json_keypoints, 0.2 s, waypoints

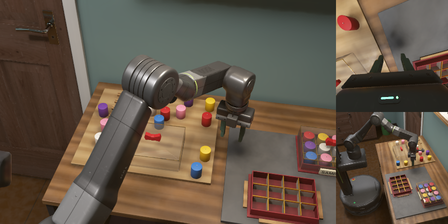R 600 -369 96, 0 0 -100, -23 -97 0, 50. Base. Camera -354 -319 1066, 72 12 -68, 18 -98 1
{"arm": {"points": [600.5, -368.3, 215.8, 607.9, -334.9, 95.7, 592.1, -402.7, 96.0]}, "base": [0.0, 0.0, 0.000]}

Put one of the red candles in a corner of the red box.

{"arm": {"points": [641.7, -337.7, 216.7, 651.7, -304.5, 96.7, 632.4, -371.4, 96.7]}, "base": [0.2, 0.0, 0.000]}
